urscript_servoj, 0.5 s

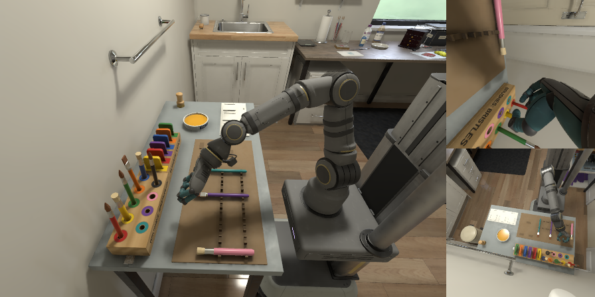R joints 73 22 88 111 22 19 -115, 543 119 113, 74 -8 -66, 8 100 -3, 9, tips 15 24 91, 14 55 92, 6 37 62. Torso joints 329. Base. Camera 424 461 577, 1 -75 -66, -100 -2 1
servoj([1.2689, 0.3781, 1.5392, 1.9407, 0.3790, 0.3371, -2.0129])
rq_move(226)
set_thumb([0.015, 0.024, 0.091])
set_index([0.014, 0.055, 0.092])
set_middle([0.006, 0.037, 0.062])
set_torso([0.329])
set_base([0.000, 0.000, 0.0000])

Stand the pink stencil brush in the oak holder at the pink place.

servoj([0.8464, 0.3013, 1.2177, 1.7638, 0.2978, 0.7288, -1.5767])
set_index([0.015, 0.054, 0.092])
